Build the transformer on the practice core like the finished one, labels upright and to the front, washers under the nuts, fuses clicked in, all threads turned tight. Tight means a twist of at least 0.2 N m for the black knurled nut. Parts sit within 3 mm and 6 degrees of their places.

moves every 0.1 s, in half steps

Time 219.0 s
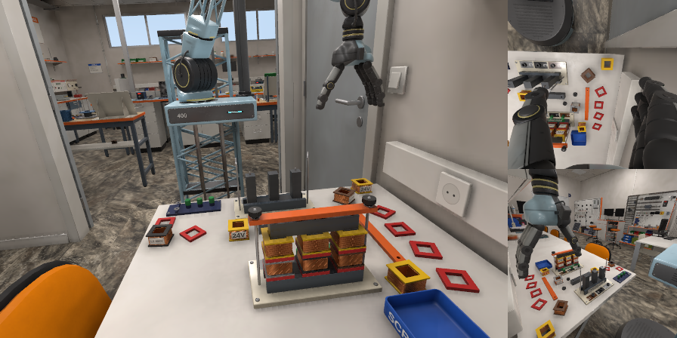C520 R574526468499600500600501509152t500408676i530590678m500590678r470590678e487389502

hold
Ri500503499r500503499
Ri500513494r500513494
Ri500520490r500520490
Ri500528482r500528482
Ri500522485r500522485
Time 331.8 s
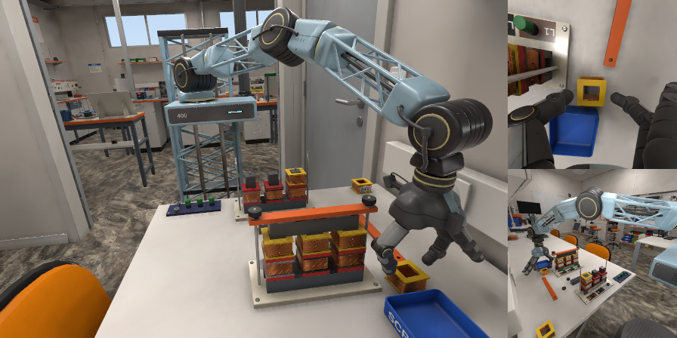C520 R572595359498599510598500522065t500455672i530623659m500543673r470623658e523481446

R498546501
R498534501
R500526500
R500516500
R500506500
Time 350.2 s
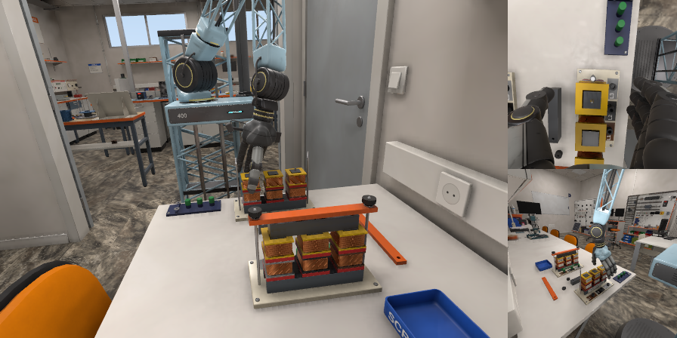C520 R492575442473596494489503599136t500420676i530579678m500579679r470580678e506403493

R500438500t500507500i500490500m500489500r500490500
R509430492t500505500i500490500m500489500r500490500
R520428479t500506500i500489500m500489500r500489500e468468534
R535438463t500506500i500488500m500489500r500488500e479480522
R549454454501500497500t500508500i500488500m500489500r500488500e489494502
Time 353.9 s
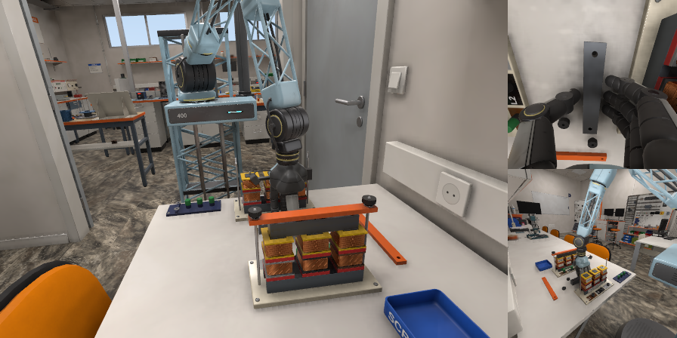C520 R518601416500600501489499599039t500467675i530530678m500530678r470530678e493425452

Rt500504500i500495500m500495500r500495500
Rm500495500r500495500
Rt500504500i500495500m500495500r500495500
Rt500504500i500496500m500495500r500495500
Ri500496500m500495500r500495500
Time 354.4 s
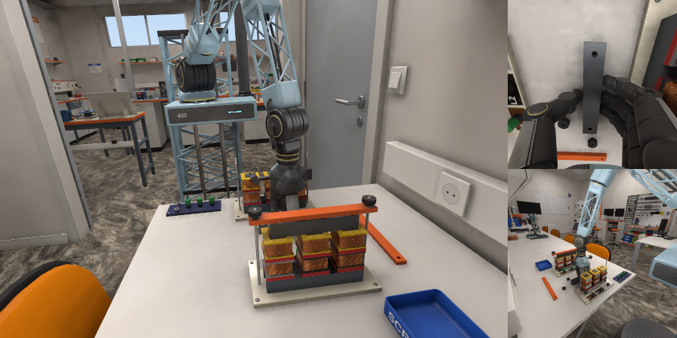C520 R518601416500600501489499599028t500472675i530524678m500523678r470524678e493425452

Rt500499500i500499500m500499500r500499500
Rt500511497i500495498m500494498r500495498
Rt500523491i500489496m500488496r500489496
Rt500531486i500484494m500484494r500484494
Rm500484494
R498490501t500529487i500483494m500482494r500483494
R498474501
R497444507
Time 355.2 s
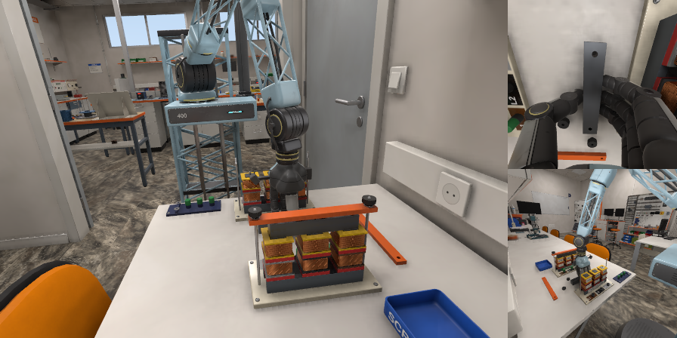C520 R518600416500600501489499599024t500475675i530522678m500522678r470522678e492424452

R496406515
R490376528499498498500
R485364537e422406566
R480370548e407414562
R475380556e417420574
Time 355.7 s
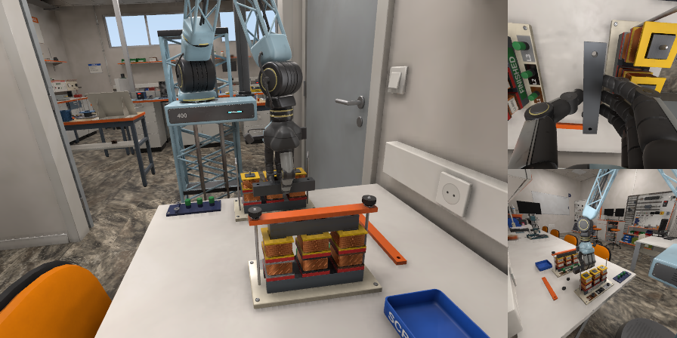C520 R515571424500600500488500599024t500475675i530522678m500522678r470522678e476402467

R476408560e445438572
R480452552e472466548
R485490535501500502500e492490520
R493500515
hold
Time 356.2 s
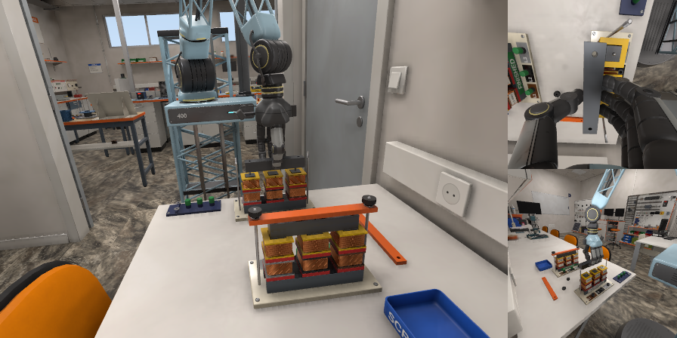C520 R511561435500600500488500599024t500475675i530522678m500522678r470522678e469393478

hold
hold
R497498514
R495502528
R496506539503500501500
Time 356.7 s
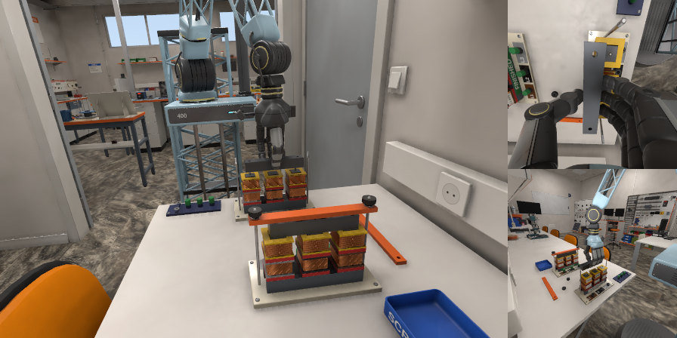C520 R511562437500600500488500599024t500475675i530522678m500522678r470522678e469393479

R496504539
R496504532503500501500
R499504520
R500504507
R499502503
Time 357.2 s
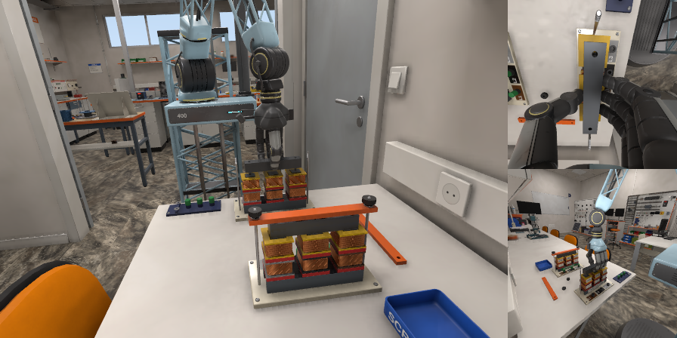C520 R510565444500600502488498599024t500475675i530522678m500522678r470522678e471393479

R498498501
R498498501
R500502500
R498504501
R498504501
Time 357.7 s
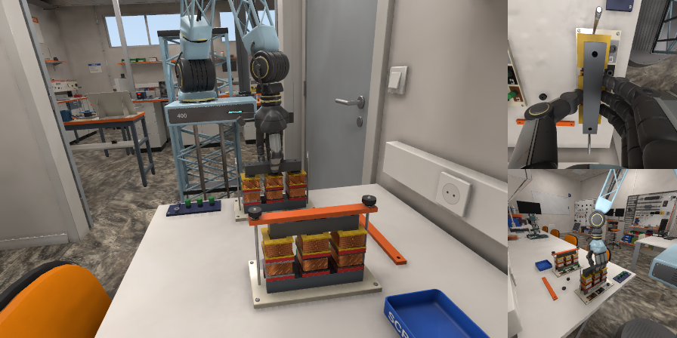C520 R510567444500600502488498599024t500475675i530522678m500522678r470522678e472394477

R498500501
R500496500
hold
hold
R500502500t500519493i500494498m500486495r500494498
Rt500504503i500509503m500506503r500511503
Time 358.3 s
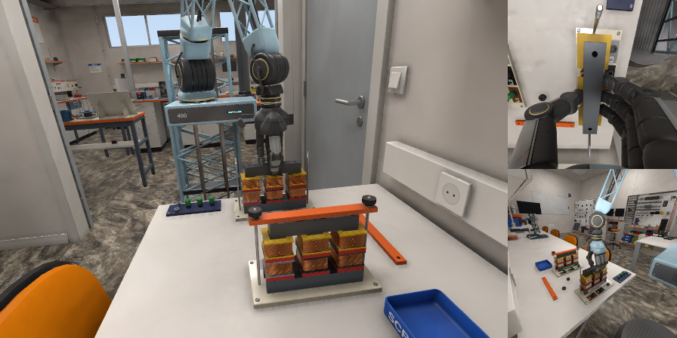C520 R510568444500600502488498599024t500475675i530522678m500522678r470522678e472395476

R498500501t500471509i500559503m500529506r500559503
Rt500448506i500589488m500557503r500589488
Rt500441500i500586478m500553500r500585478
Rt500455494m500541494r500551476
Rt500472493i500521486m500522494r500521485
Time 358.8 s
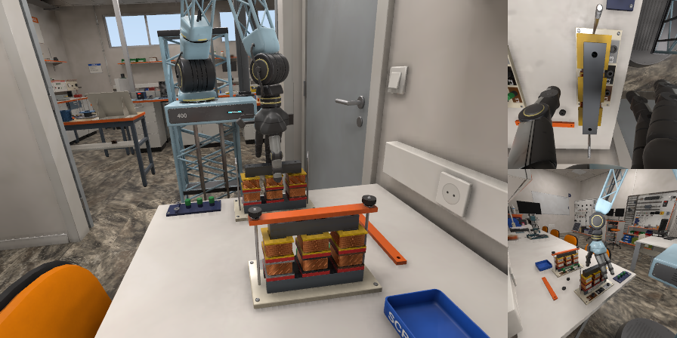C520 R510568444500600502488498599134t500422681i530616664m500579682r470615665e472395476

Rt500486495i500509492r500510492
Rm500505498
R500496500t500500498m500497499
R500488500t500505499m500493500
R500478500t500508499m500490500
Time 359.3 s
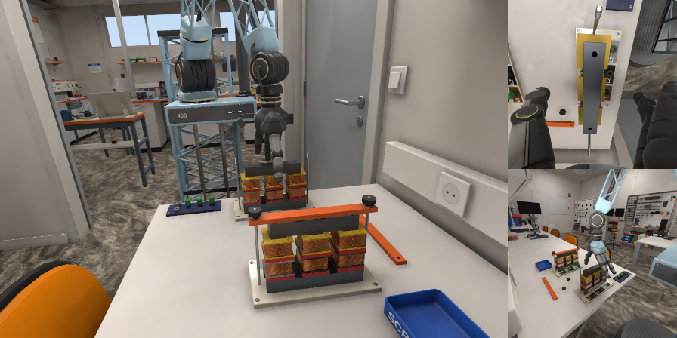C520 R510567444499600502488498599151t500411677i530621660m500586678r470625657e472394477

R498466501t500510500m500490500
R507458495500504500500t500510499m500490499
R523450487500512500500t500508500m500490500
R542452476500522500500t500507500m500489500
R558458465500530500500t500506500m500489500e521498512
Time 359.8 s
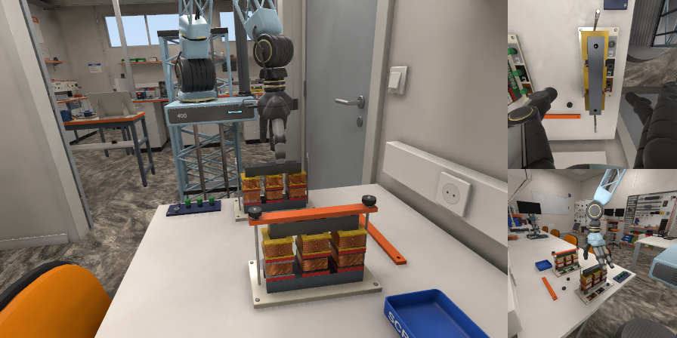C520 R514556441500600502497498600123t500424676i530621660m500570678r470625657e468390484

R566472459503536501500t500507500m500489500e534510501
R571484456502538499500t500507500m500489500e539518490
R571494456500540500500t500508499m500489500
R571504456500542500500t500508499m500488500
R571516456500544500500t500509500m500488498
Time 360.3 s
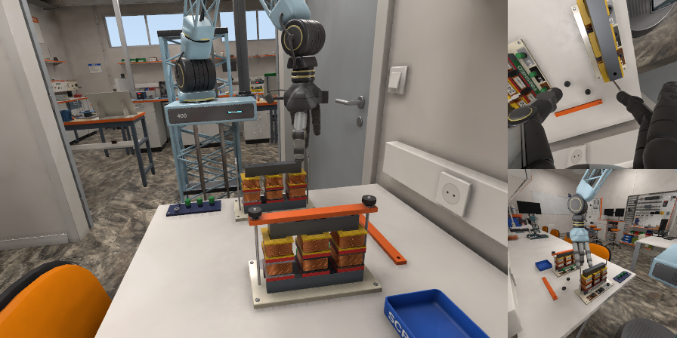C520 R533552430500600503532497595096t500435676i530621660m500553678r470625657e479395481

R569524455497546499500t500509500m500488493
R568530458497546499500t500509500m500488488
R566538462499546498500t500509500m500489484
R562546462499546498500t500509500m500490488
R557550463499546498500t500509497m500491494
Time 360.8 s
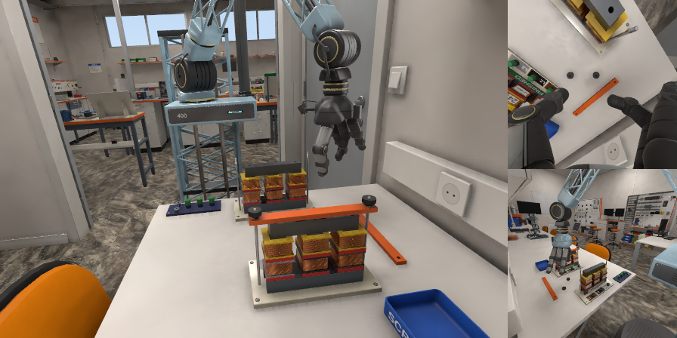C520 R551561419501600502569498572065t500446676i530621660m500534662r470625657e495407474

R555552464499546498500t500511491m500490498
R554558465497544499500t500512487m500494500
R552562469498542501500t500511485m500495500e565562489
R548564471500542500500t500510489m500496500e563564488
R546564471499540498500t500509494
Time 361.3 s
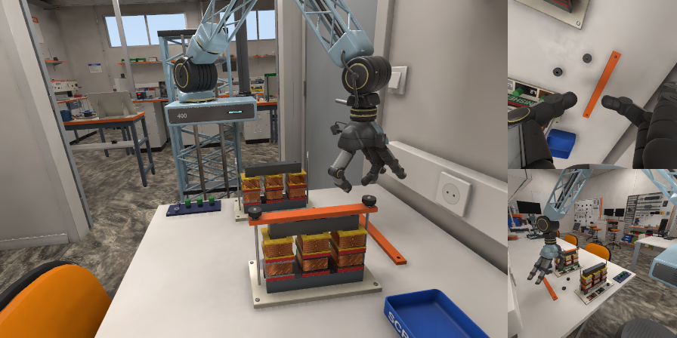C520 R565577410501600502592499538037t500464660i530621660m500524660r470625657e512423469

R541566472499536498500t500507498
R536562478499530498500t500506500
R527554483497524499500t500505500
R518542488497518499500t500502500
R512530492499512498500t500503499i500503498m500495498r500498501
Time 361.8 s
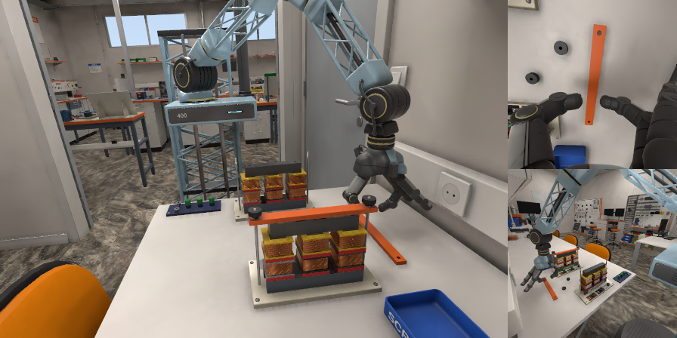C520 R574592405501600501599499513027t500472658i530621660m500522660r470625657e523439466

R505518494499506498500t500501500i500504496m500499500r500499500
R502508499
Rt500504499i500499500m500496498r500502499
Rt500503500i500501499m500502500r500505496
hold
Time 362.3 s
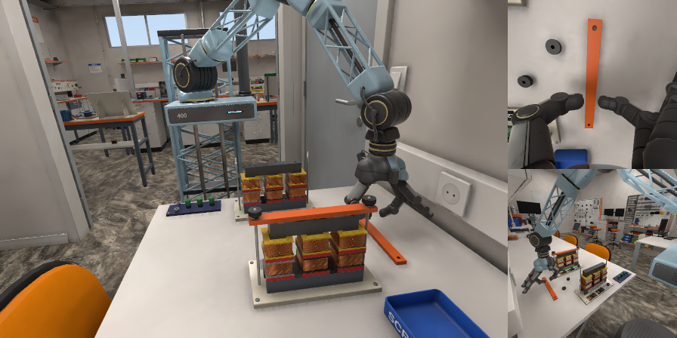C520 R575594404502600500599498510021t500475657i530623658m500519659r470622660e524441466

Rr500503497
R499502498
R499518498
R499536498
R499542498
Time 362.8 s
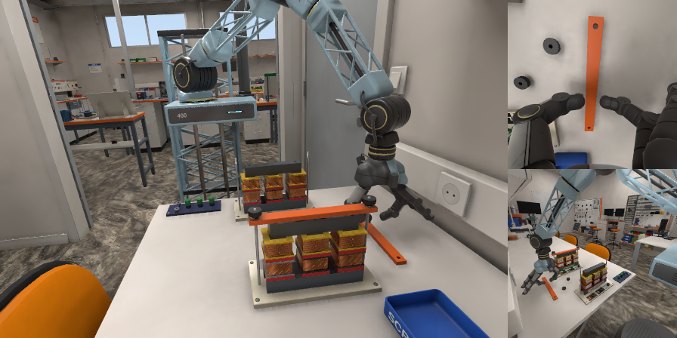C520 R575598404501600500599499510023t500476658i530625657m500522659r470624657e524443464

R499540498
R498530501
R498520501
R500510500
hold
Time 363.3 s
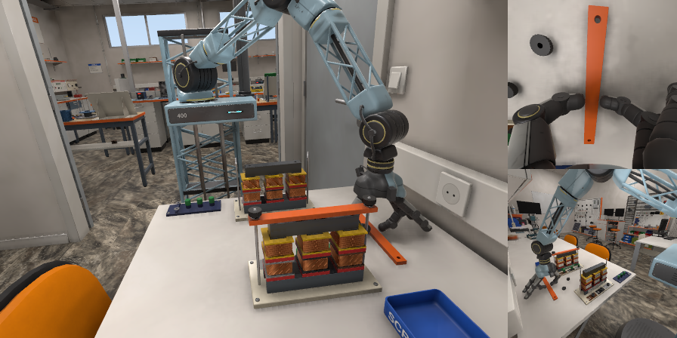C520 R575605404501600500599499510023t500476658i530625657m500522659r470624657e526448462

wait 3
Rt500502500m500499500
Rt500505500m500496500
Rt500505500
Rt500504500m500496500
Rt500498500m500496500
